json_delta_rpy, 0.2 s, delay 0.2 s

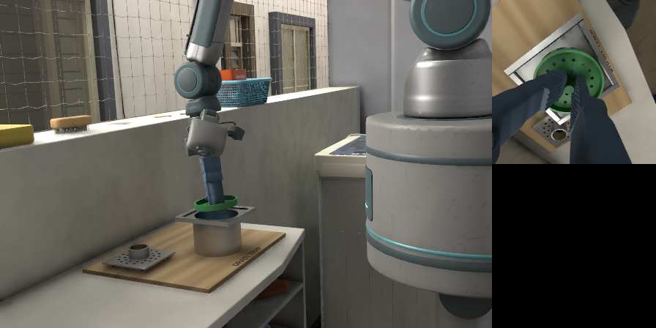R 482 -29 967, -12 5 -99, -49 87 11, 11. Camera 82 1015 1232, 30 -94 -17, -95 -30 -4

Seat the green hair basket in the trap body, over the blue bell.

{"arm": {"position": {"x": 0.0, "y": 0.1, "z": -8.7}, "grip": 0.00}}
